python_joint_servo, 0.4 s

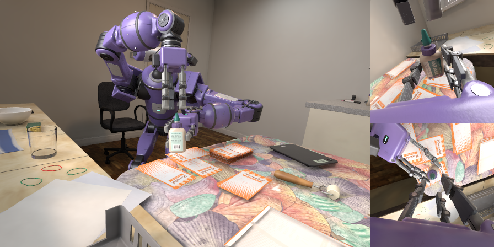R joints 158 33 -89 59 -70 88 -49, 721 142 216, 19 11 -98, 93 30 21, 34. L joints 77 83 -45 133 -11 -60 -96, 721 168 108, 99 -15 -8, -16 -98 -13, 55. Torso joints 162. Camera 1379 203 307, -97 -2 -23, -4 100 8
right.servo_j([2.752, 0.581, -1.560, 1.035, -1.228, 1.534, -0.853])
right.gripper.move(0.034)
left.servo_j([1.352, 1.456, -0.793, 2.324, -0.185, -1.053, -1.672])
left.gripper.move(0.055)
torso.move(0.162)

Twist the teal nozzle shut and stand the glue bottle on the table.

right.servo_j([2.703, 0.578, -1.576, 1.079, -1.265, 1.477, -0.825])
left.servo_j([1.352, 1.457, -0.792, 2.326, -0.186, -1.054, -1.671])
left.gripper.move(0.047)
